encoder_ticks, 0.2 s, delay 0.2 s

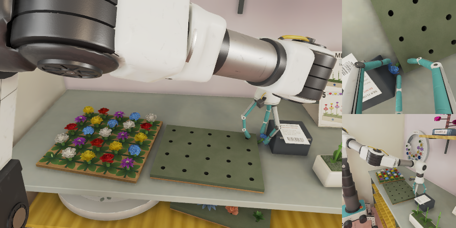R joints 55 58 -66 65 76 -76 -26, 569 -582 34, 0 0 -100, 86 52 0, 57, tips 0 -35 200, 30 18 200, -30 17 199. Torso joints 420. Base. Camera -250 -329 604, 85 7 -52, 9 -100 1
2671,2705,1293,2790,2913,1187,1756,57,0,-35,200,30,18,200,-30,17,199,420,0,0,2048

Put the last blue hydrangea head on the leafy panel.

2668,2703,1292,2787,2912,1192,1755,51,0,-32,199,26,16,199,-27,15,198,420,0,0,2048
